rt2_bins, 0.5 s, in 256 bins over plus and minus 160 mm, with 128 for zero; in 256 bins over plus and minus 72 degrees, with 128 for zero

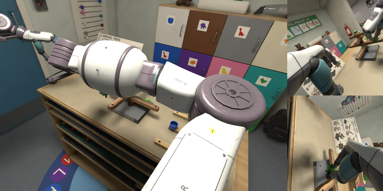R 697 142 187, 32 -39 -86, 76 65 -1, 0, tips 22 43 153, 25 70 155, 9 56 79. L 747 488 243, 30 -29 -91, -66 62 -42, 74, tips 22 -11 153, 34 -105 155, 9 -105 155. Base. Camera 277 -255 572, 73 34 -59, 46 -88 7

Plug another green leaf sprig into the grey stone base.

0 178 132 83 128 128 128 255 128 128 128 128 128 128 128 128 128 128 128 128 128 128 128 97 128 128 128 128 128 128 128 128 128 128 128 128
